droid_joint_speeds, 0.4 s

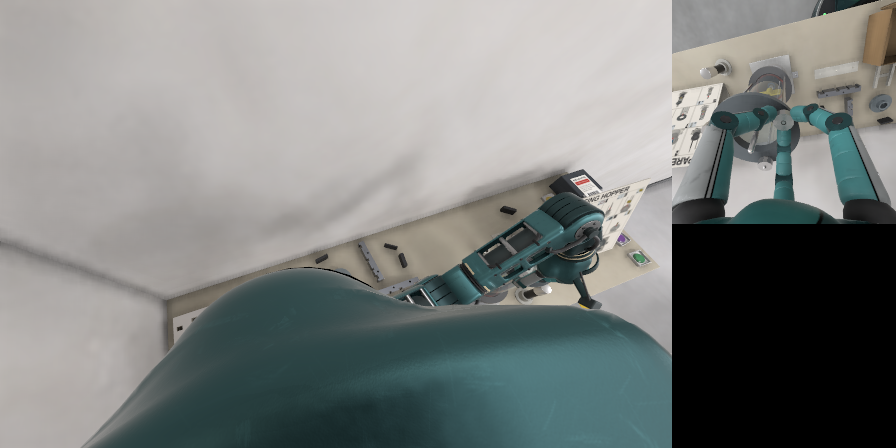R joints 81 36 92 -31 -98 -141, 107 -504 1104, 0 0 -100, 67 74 -1, 19, tips 0 -19 151, 15 9 152, -15 9 152. Torso joints 825. Base. Head -20 62. Camera 90 -22 1700, 44 -16 -88, -34 -94 0

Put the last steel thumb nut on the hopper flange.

[0.00, 0.00, 0.00, 0.00, 0.00, 0.00, 0.85, 0.000, -0.028, 0.011, 0.034, 0.024, 0.017, -0.036, 0.025, 0.018, 0.000, 0.000, 0.000, 0.000, 0.00, 0.00]
